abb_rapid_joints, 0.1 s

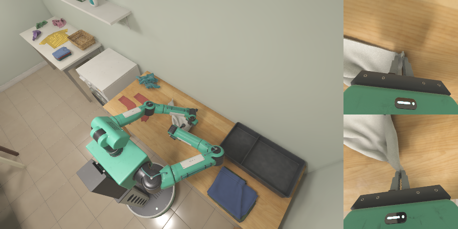R joints 83 29 -109 118 -119 75 -84, 477 -73 110, 21 0 -98, 0 -100 0, 6. L joints 71 -4 -96 45 80 -73 51, 685 -60 18, 0 0 -100, 0 -100 0, 14. Torso joints 712. Base. Camera 71 -497 1415, 35 40 -84, 66 -75 -8
T_ROB_R: MoveAbsJ [83.5,28.9,-108.8,118.3,-118.6,74.6,-83.9], vmax, fine, tool0;
T_ROB_R: g_MoveTo 5.6;
T_ROB_L: MoveAbsJ [70.9,-3.5,-96.3,45.4,79.5,-72.8,51.4], vmax, fine, tool0;
T_ROB_L: g_MoveTo 13.9;
Set_torso [712.1];
Set_base [0.0,0.0,0.0];

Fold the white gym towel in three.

T_ROB_R: MoveAbsJ [83.5,28.9,-108.8,118.3,-118.5,74.6,-84.0], vmax, fine, tool0;
T_ROB_R: g_MoveTo 7.3;
T_ROB_L: MoveAbsJ [70.8,-3.2,-96.4,45.7,79.4,-72.8,51.5], vmax, fine, tool0;
T_ROB_L: g_MoveTo 8.0;
Set_base [-0.1,-0.2,0.0];
